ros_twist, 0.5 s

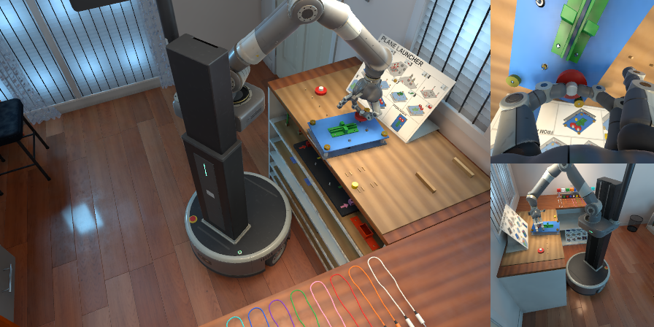R 404 -417 898, 1 3 -100, 25 97 3, 15, tips 0 -21 157, 30 98 176, 0 17 160, -30 108 170. Base. Camera -793 -794 1955, 49 44 -76, 62 -78 -5

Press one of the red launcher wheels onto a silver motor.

twist: {linear: {x: -0.001, y: -0.001, z: -0.029}, angular: {x: -0.02, y: 0.02, z: 0.00}}
gripper: {position: 0.000}
thumb: {thumb_x: 0.000, thumb_y: 0.000, thumb_z: 0.000}
index: {index_x: 0.000, index_y: -0.004, index_z: 0.000}
middle: {middle_x: 0.000, middle_y: -0.001, middle_z: -0.003}
ring: {ring_x: 0.000, ring_y: -0.007, ring_z: 0.003}
cmd_vel: {linear: {x: 0.000, y: 0.000}, angular: {z: 0.000}}
